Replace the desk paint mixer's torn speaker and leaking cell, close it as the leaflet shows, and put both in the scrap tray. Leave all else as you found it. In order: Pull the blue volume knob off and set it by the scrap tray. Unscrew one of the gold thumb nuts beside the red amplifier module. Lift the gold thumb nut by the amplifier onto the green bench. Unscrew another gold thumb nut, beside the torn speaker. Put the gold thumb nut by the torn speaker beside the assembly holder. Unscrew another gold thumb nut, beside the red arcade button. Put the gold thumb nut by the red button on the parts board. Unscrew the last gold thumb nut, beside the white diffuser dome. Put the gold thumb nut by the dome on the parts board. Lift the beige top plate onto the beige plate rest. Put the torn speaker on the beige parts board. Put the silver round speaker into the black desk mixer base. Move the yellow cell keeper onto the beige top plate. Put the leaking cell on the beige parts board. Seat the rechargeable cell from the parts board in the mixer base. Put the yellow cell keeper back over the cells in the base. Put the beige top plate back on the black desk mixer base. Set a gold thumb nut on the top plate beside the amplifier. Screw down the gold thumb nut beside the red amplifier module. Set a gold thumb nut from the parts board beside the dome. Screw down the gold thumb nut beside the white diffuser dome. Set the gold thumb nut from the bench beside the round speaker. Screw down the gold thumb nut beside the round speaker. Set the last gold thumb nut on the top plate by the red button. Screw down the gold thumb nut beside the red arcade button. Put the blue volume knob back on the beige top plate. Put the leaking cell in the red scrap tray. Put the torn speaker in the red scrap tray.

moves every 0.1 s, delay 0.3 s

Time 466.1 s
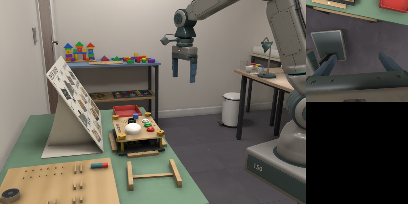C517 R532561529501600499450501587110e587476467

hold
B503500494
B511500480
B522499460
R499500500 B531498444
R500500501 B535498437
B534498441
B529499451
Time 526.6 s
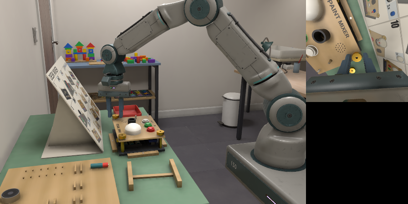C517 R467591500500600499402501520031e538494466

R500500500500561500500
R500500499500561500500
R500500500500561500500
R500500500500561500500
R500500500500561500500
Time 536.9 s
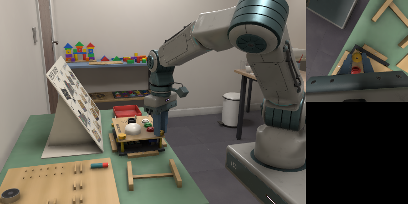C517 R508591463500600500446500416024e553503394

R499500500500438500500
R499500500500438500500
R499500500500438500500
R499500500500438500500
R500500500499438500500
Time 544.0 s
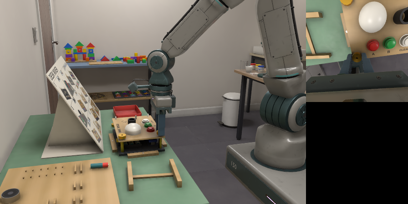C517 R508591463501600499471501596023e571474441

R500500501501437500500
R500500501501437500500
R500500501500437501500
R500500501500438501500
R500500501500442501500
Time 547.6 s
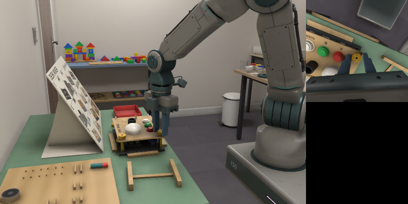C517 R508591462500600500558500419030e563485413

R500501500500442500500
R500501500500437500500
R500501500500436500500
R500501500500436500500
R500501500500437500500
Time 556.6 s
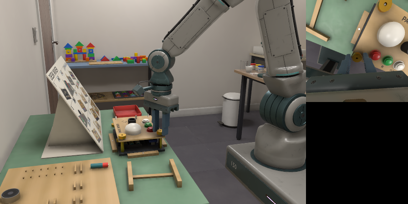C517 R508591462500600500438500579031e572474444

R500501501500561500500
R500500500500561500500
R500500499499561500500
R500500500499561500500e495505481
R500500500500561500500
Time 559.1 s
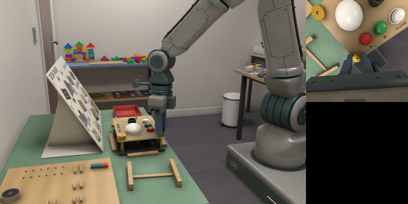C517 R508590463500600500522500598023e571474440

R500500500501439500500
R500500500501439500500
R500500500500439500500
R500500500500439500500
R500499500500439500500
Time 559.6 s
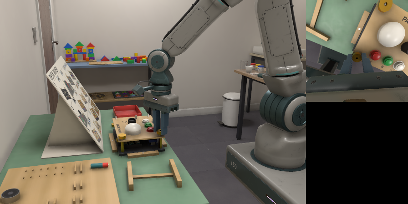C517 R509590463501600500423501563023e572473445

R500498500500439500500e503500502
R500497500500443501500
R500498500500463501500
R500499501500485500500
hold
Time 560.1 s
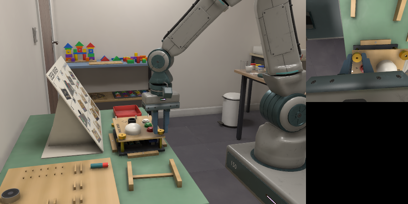C517 R509590463501600500408501460023e573473448

hold
R499491498500517500500
R496484495500532500500
R485485483500539500500
R474493471500539500500
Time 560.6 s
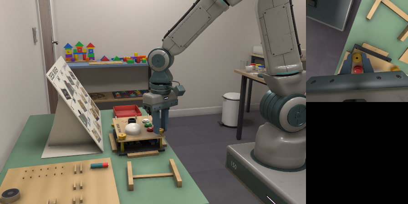C517 R508590463501600500426500432023e573473448

R465501460500542500500
R461506456500545500500
R459510454499548500500
R459513453499549500500e466520465
R460516454499549501500e467523461
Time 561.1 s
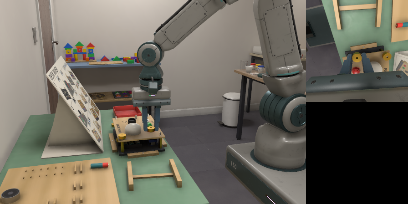C517 R499585452501600500400501491023e570474444

R461518455500548501500
R464521460500545501500
R470522466500540500500
R481523479499534500500
R491522490499527501500
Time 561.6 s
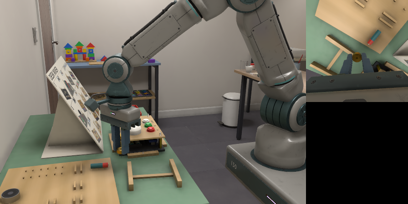C517 R479592428501600500429501570023e552485425

R497516498500515501500
R500509500500505501500
hold
R500500501500500500514
hold
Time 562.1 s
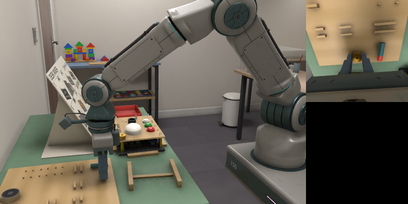C517 R470603417500600500475500597023e544496414

hold
hold
hold
hold
R500495500500524500500
R500490501499547500500e507503485
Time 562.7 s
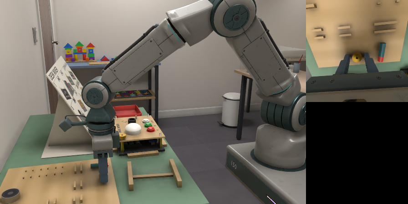C517 R470604417500600500476500597037e543496414

R501485503499554500500
R502484508500552500500
R504482517500554500500
R507481525500557500500
R508481531500558500500e507499494
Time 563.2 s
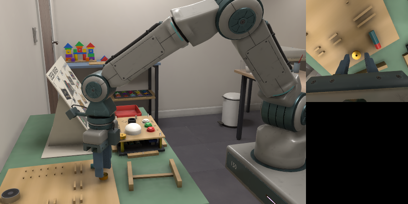C517 R470599418500600499535500594037e546497410

R508483532500559500500e504501493
R507485532499559500500e501503493
R508486533499559500500
R508487534500559499500
R508487533500559499500
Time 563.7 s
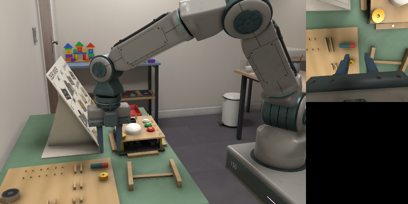C517 R473590432500600500598500518037e550496407

R508489534500558500500e492511494
R508492533500558500500
R506500525500555500500
R504508515500553500500
R502513506500554500500
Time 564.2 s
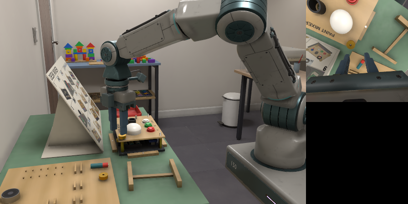C517 R477583450500600500564500423037e548499404

R500514502500555499500e487528482
R500515500500551499500e488528483
R500515500500542500500e491523487
R500509500500525500500
R500503500
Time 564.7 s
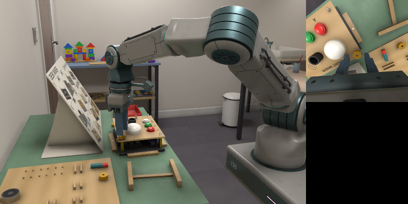C517 R478588455501600500472500404037e542510398

hold
hold
R500500500500500500494
R500500501500500500463
hold
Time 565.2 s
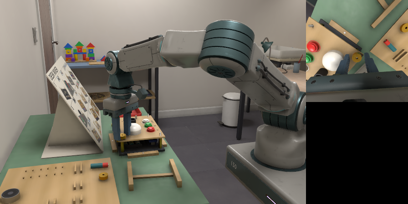C517 R478591455501600500444500417037e539516395

hold
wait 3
R500500500501475500500
R500500500501450500500
R500500500500439500500e507478515
R500500500500438500500
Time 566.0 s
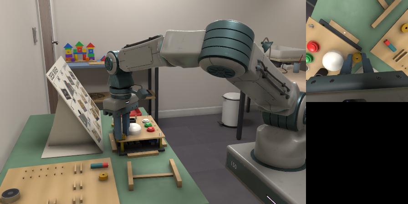C517 R478591455501600500446500416023e539516395

R500500500500438500500
R500500501500438499500e506479519
R500500501500438499500
R500500500500438500500
R500500500499438500500e506482522
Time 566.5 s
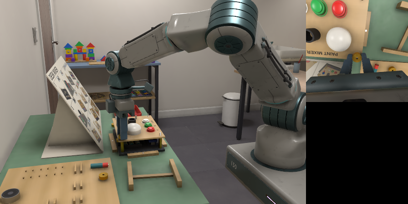C517 R478591455500600500540500408023e543505402

R500500500500438500500
R500500500500438500500
R500500500500438499500
R500500501500438499500
R500500501500438499500e504489521
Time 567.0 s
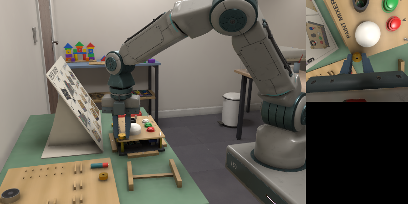C517 R478591455500600500600500507023e546495413

R500500501500438500500
R500500501500438500500
R500500501500438500500
R500500501500438500500e503494517
R500500501501438500500
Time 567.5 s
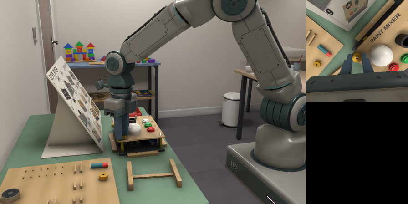C517 R478591455500600500538500593023e548488425

R500500501501438500500
R500500501501438500500
R500500501501438500500
R500500501501438500500
R500500501501438500500e501498513
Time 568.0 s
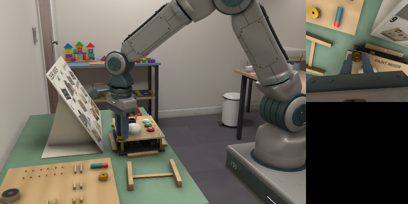C517 R478591455500600499433501575023e550485435

R500500502500438500500
R500500502500438500500
R500500502500438500500
R500500501501442500500
R500500501501462500500
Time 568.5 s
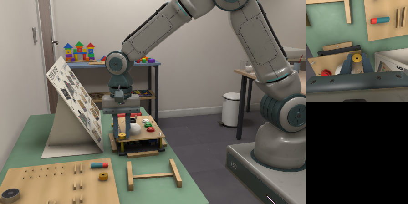C517 R478591455501600499404501473023e550483443

R500500501500485500500
hold
hold
R500500501500526500510e499500491
R500500501500551500508
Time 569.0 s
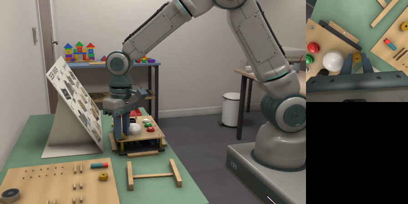C517 R478591455501600500442500419023e551483449

R500500499500562500500
R500500500500563500500
R500500500500563500500
R500500499500562500500e498503482
R500500499500562500500
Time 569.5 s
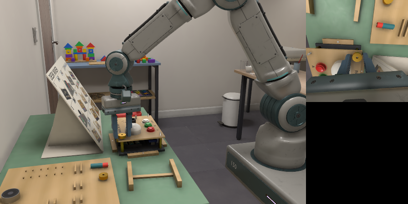C517 R478591455501600500404501473031e551483445

R500500499500562500500
R500500500500563500500
R500500500500563500500e498505481
R500500500500563500500
R500500500500562500500
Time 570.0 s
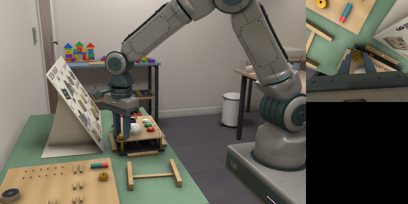C517 R478591455501600500434500575031e550484437

R500500501500562500500e497508480
R500500500500562501500
R500500499500562501500
R500500500499563500500e495511477
R500501500499563500500
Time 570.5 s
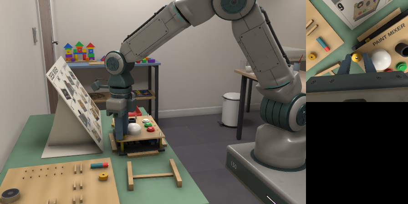C517 R478591455501600500539500592031e549488427

R500501500500562500500
R501500500500562500500
R500500500500562500500e494518476
R500500500500562500500
R500500500500562500500
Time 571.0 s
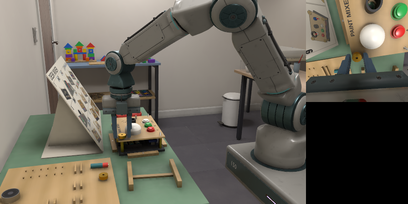C517 R478591455500600500600500504031e546493415

R500500500500563500500e493521478
R500500500500555500469
R500500499500513500500
R501500500500467500500
R500500500500442500500e506481518
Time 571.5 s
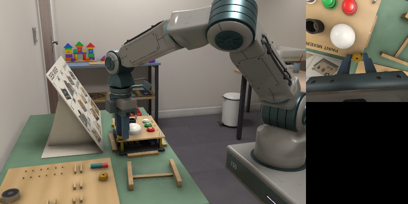C517 R478591455501600500548500412028e543503404

R500500500500437500500
R500500500500436500500
R500500500500436500500e507482523
R500500500500437500500
R500500500500438500500
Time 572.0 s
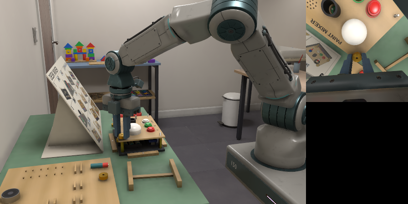C517 R478591455500600500592500460023e545499408

R500500500500438499500
R500500500500437499500e504489522
R500500500500437500500
R500500501500438500500
R500500501500438500500
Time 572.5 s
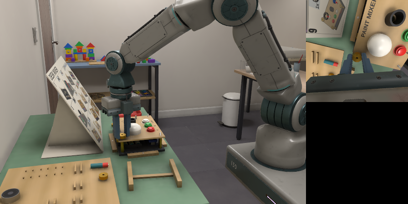C517 R478591455500600500575500566023e548490420

R500500501500438500500e502494517
R500500501500437500500
R500500501501437500500
R500500501501438500500
R500500501501438500500
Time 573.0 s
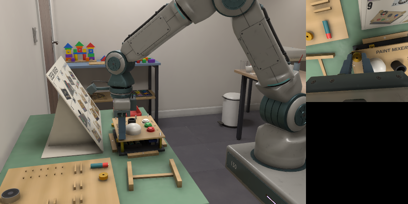C517 R478591455500600499474501596023e549486431

R500500501501437500500
R500500501501437500500
R500500501500438500500e501498512
R500500501500438500500
R500500501501438500500
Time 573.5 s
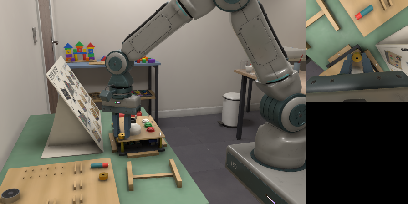C517 R478591455501600500401501517023e550484441

R500500501501442500500
R500500501500462500500
R500500501500485500500
hold
hold
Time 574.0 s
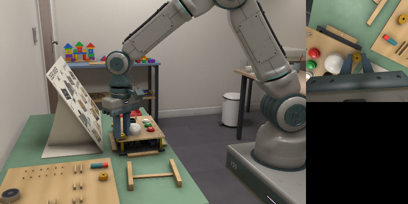C517 R478591455501600500431500427023e551483448

R500500501500526500510
R500500501500551500508
R500500500500562500500e499502483
R500500499500563500500
R500500499500563500500
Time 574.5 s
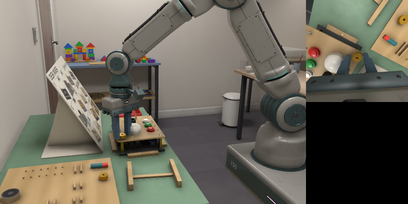C517 R478591455501600500425500434033e551483448

R500500500500562500500
R500500499500562500500
R500500499500562500500e498504482
R500500500500563500500
R500500500500563500500
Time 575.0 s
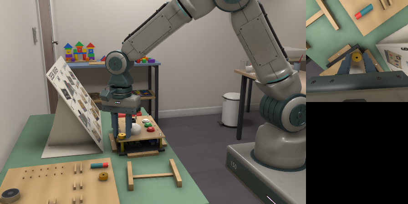C517 R478591455501600500408501539031e550484440

R500500500500563500500
R500500500500562500500e497506480
R500500500500562501500
R500500500500562501500
R501500500499563500500e496510478
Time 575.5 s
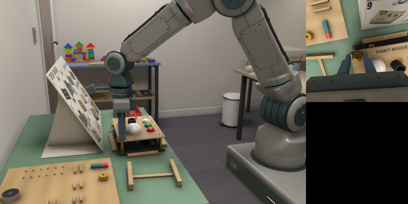C517 R478591455501600500496500600031e549486431

R500500500499563500500
R500501500500562500500
R500500500500562500500
R500500500500562500500e494517475
R500500500500562500500
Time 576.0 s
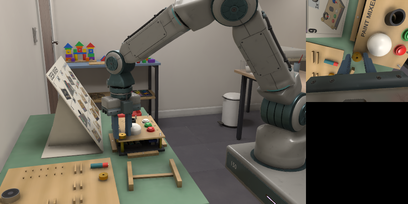C517 R478591455500600500588500547031e548490420

R500501500500562500500
R500500500500563500500
R500500500500563500500e493522477
R500500500500554500469
R500500500500512500500
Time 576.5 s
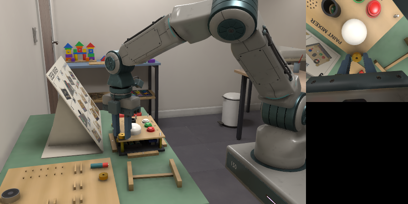C517 R478591455501600500581500441031e545499408

R500500501500467500500
R500500500500442500500e507480518
R500500500500437500500
R500500500500437500500
R500500501500438500500e506483522
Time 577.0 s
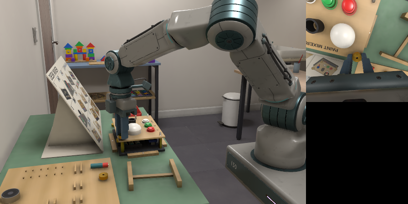C517 R478591455501600500557500418023e543503404

R500500501500438500500
R500500501500438500500
R500500501500437500500
R500500501500437500500e504489522
R500500501500438499500
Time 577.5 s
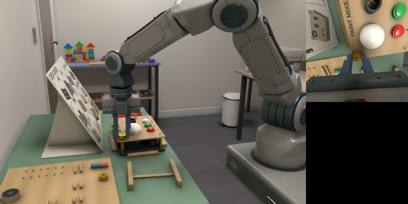C517 R479591455500600500596500526023e547493415

R500500501500438499500
R500500501500437500500
R500500501500437500500
R500500501500438500500
R500500501501438500500e502496515
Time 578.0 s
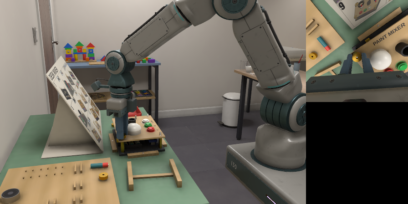C517 R479591455500600500518500598023e549487427

R500500501501438500500
R500500501500437500500
R500500501500437500500
R500500501500438500500
R500500500501438500500e501498512
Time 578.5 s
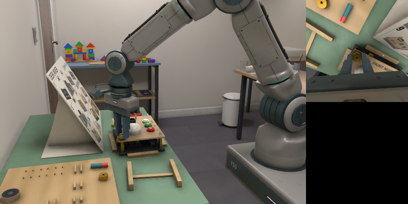C517 R479591455501600500419501559023e550484437

R500500500501437500500
R500500501500437500500
R500500501500442500500
R500500501500463500500
R500500501500485500500
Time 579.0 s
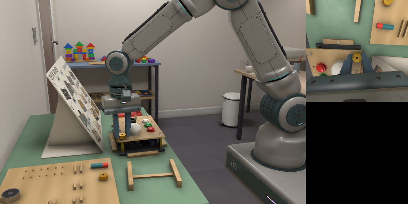C517 R478591455501600500412501452023e551483445

hold
hold
R500500501500526500510
R500500500500551500508e499501485
R500500499500562500500
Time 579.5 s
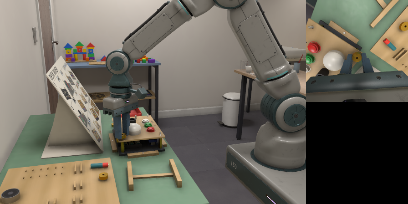C517 R478591455501600500442500419023e551483449

R500500499500563500500
R500500501500563500500
R500500500500563500500
R500500499500562500500e498503482
R500500500500562500500
